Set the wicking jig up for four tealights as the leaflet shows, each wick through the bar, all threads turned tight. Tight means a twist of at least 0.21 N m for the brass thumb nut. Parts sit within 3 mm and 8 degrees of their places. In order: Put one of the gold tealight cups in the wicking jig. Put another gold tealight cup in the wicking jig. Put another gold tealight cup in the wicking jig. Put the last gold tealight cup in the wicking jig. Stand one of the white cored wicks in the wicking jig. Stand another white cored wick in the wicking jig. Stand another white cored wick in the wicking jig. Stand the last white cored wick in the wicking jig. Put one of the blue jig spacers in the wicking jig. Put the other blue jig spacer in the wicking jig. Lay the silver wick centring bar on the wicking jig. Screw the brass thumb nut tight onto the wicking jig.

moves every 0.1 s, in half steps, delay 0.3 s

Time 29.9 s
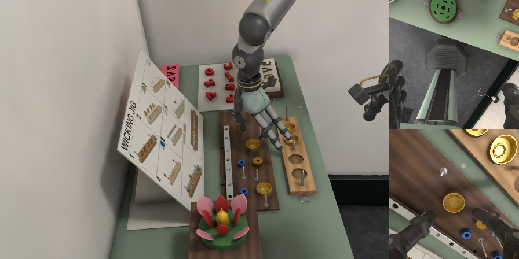C539 R519684466501600499571498430047t500467645i523601630m500531646r477602629e572561487 L568617373500600500481500598126t500576645i523426647m500426647r477426647e591533300

R501538497
R502536499t500502500m500499500
R503526498t500505500m500496500
R503514498t500505500
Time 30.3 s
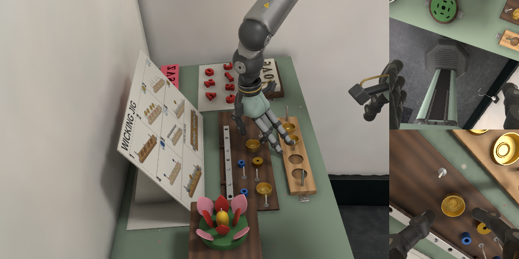C539 R519688466501600499572498431047t500467645i523601630m500531646r477602629e570563487 L567617373500600500480500598126t500576645i523426647m500426647r477426647e591533300

R502506499500500500500t500505500m500496500
Rt500505500m500496500
Rt500505500m500496500
R503496498t500505500m500496500
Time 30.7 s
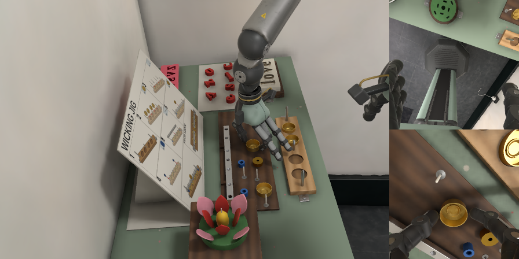C539 R519694466501600499572498431040t500470645i523601630m500528646r477602629e567566486 L567617373500600500480500598126t500576645i523426647m500426647r477426647e591533300

R503492498t500502499i500501499
R503484498t500505498i500499501m500492498r500497503
R502474499t500508497i500496504m500487496r500494505
R502466499i500493506m500487496
R503468498t500509498i500492506m500486496r500494505
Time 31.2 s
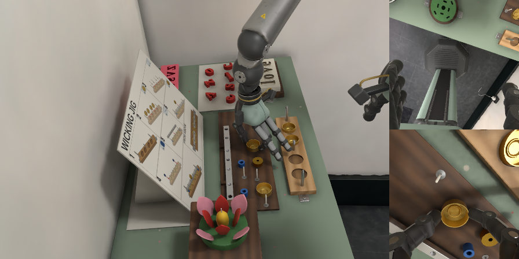C539 R519694466502600499572498431035t500474645i523601630m500526647r477602629e567566486 L567617373500600500480500598126t500576645i523426647m500426647r477426647e591533300

R502476499t500508498r500494505
R502488499i500494504r500493505
Ri500493504r500493505
hold
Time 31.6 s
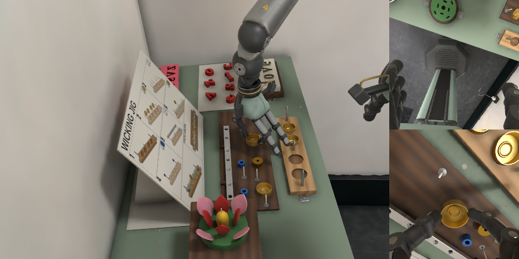C539 R519688466501600499572498431033t500475644i523595636m500525646r477597634e570563487 L567617373500600500480500598126t500576645i523426647m500426647r477426647e591533300

Ri500493504r500495503
R505494497500498500500i500493504
R512484493500490500500
R523474485500482500500i500496502r500497502
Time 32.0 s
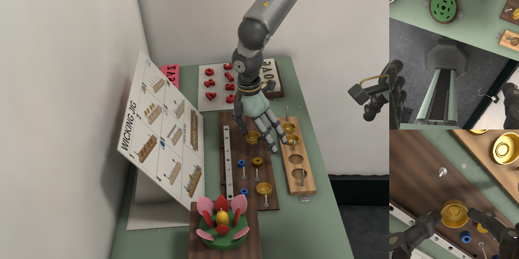C539 R519687466502600499572498431033t500475645i523587640m500525646r477589640e570562487 L567617373500600500480500598126t500576645i523426647m500426647r477426647e591533300

R542478472500474500500
R558490460500470500500
R568504457499470498500i500498500
R570514454499470498500r500501499
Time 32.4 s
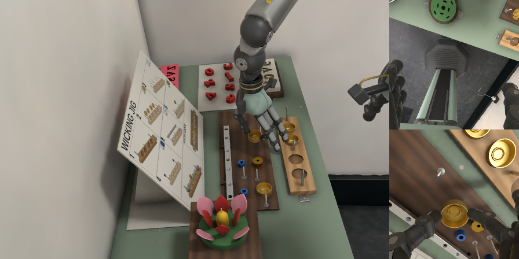C539 R522684465502600499577498436033t500475645i523581644m500525646r477585642e572560487 L567617373500600500480500598126t500576645i523426647m500426647r477426647e591533300

R569520455499468498500e492494491
R565522457499468498500e486498487
R549516468500472500500i500500501r500498501
R531510478500478500500
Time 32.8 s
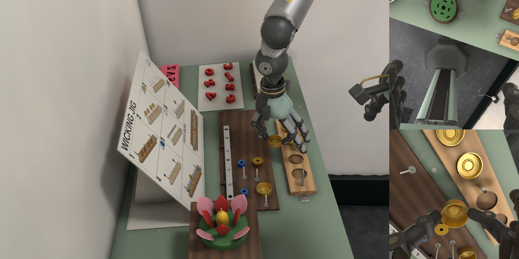C539 R535684456503600499589497454033t500475645i523578645m500525646r477584643e575558488 L568617373500600500480500598126t500576645i523426647m500426647r477426647e591533300

R516504488499488498500
hold
hold
R502506499501500502500
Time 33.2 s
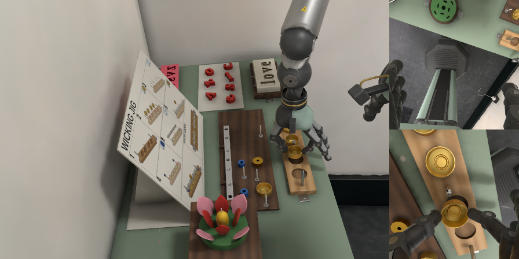C539 R545688449503600499597497474033t500475645i523579645m500525646r477583643e573558485 L567617373500600500480500598126t500576645i523426647m500426647r477426647e591533300

R500514500
R500514500
R502510499
R502506499
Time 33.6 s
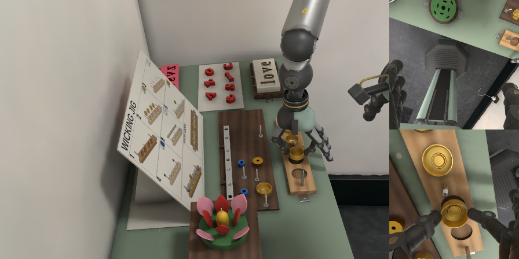C539 R546689448504600499597496476033t500475645i523578645m500525646r477583643e572558485 L567617373500600500480500598126t500576645i523426647m500426647r477426647e591533300

R503506498
hold
hold
hold
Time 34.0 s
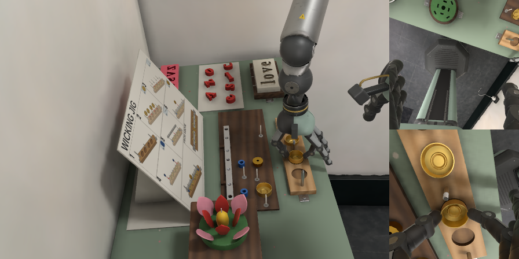C539 R545692448503600500597497476033t500475645i523578646m500525646r477582643e570560485 L567617373500600500480500598126t500576645i523426647m500426647r477426647e591533300

R502500499t500506498m500490497r500499500
R502502499t500502499m500496499
Rt500499500m500501500r500501500
R502502499r500501500
Rt500498501
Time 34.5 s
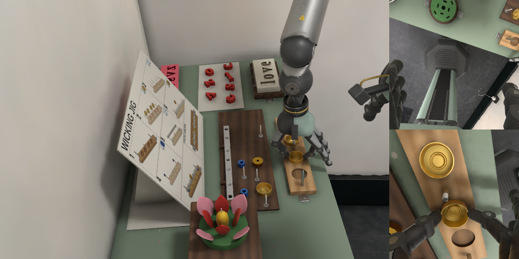C539 R545693448503600500597497476033t500475644i523578646m500525646r477582644e570560485 L567617373500600500480500598126t500576645i523426647m500426647r477426647e591533300

Rm500500499
R502500499t500495501m500502500
R502498499m500501500
R500490496500502500500t500491500i500504498m500504500r500504498
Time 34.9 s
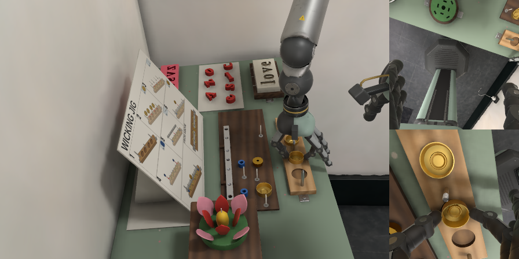C539 R545693448503600500597497476035t500475644i523578646m500528646r477583644e570561485 L568617373500600500480500598126t500576645i523426647m500426647r477426647e591533300

R495480491500504500500t500491500i500513493m500503500r500510494
R479466475500508500500t500495500i500517489r500510493
R461456455500514500500t500499500i500516489r500514490
R443462436501518502500i500513490r500510492e464492461
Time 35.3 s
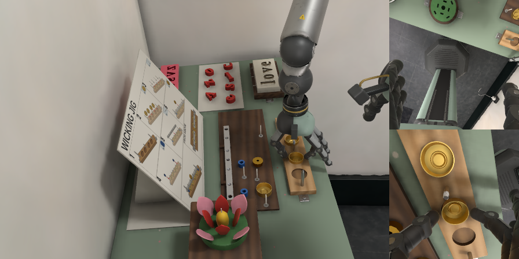C539 R545692448503600499597497475043t500469645i523580645m500530646r477585643e570560485 L567617373500600500480500598126t500576645i523426647m500426647r477426647e591533300

R433478425501518502500i500509493e450516459
R430490425500518500500r500507494e446530461
R437496432498518501500i500503498r500504496e449526455
R454498448498516501500r500504496e462512457
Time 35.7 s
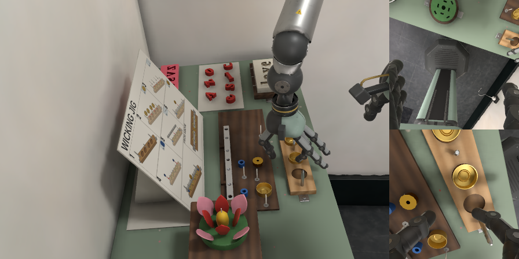C539 R535684438502600499594498465047t500466644i523598633m500531646r477597634e567557479 L568617373500600500480500598126t500576645i523426647m500426647r477426647e591533300

R474498466499512503500r500504496e476506470
R487498482r500504496e488506486
R499496494500502500500
hold
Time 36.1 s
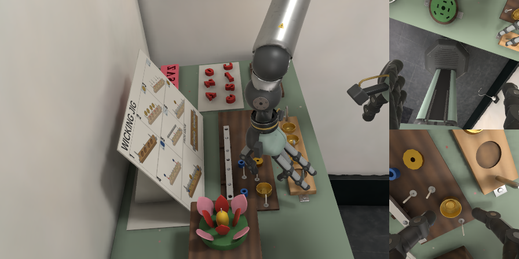C539 R522684425502600499588498453047t500467644i523603629m500531646r477599633e557561470 L567617373500600500481500598126t500576645i523426647m500426647r477426647e591533300

hold
R500514500
R498530501r500504496
R498540501
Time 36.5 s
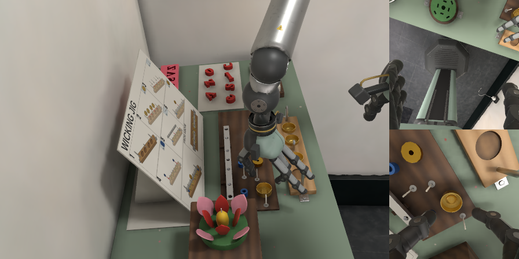C539 R521683424502600499587498452047t500467644i523602629m500531646r477599633e555561468 L568617373500600500481500598126t500576645i523426647m500426647r477426647e591533300

R499538498499500503500t500501500m500499500
R502528499t500504500m500496500
R502516499
Rt500504500m500496500
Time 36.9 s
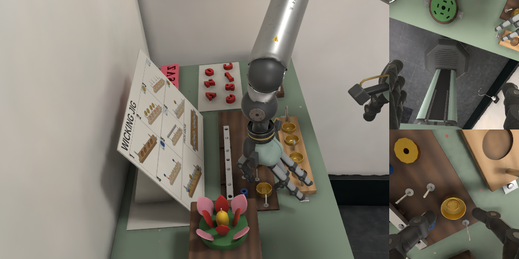C539 R520690424502600499588498452047t500467644i523602629m500531646r477598633e553565467 L567617373500600500480500598126t500576645i523426647m500426647r477426647e591533300

R503500498t500504500m500496500
Rt500504500m500496500
Rt500504500m500496500
R502492499t500499500m500500501
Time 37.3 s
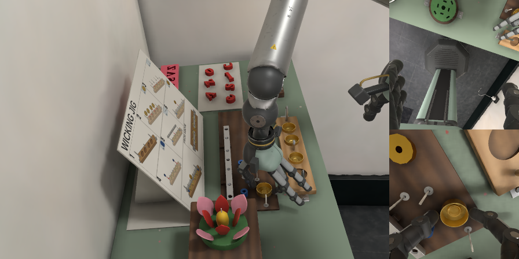C539 R520694424501600499588499452040t500470645i523602629m500527646r477598633e551567466 L567617373500600500480500598126t500576645i523426647m500426647r477426647e591533300

R502484499t500502500m500495499r500504497
R502474499t500505499i500497503m500490497r500501499
R502466499t500508498i500493506m500487496r500497503
R502468499t500508498r500493505
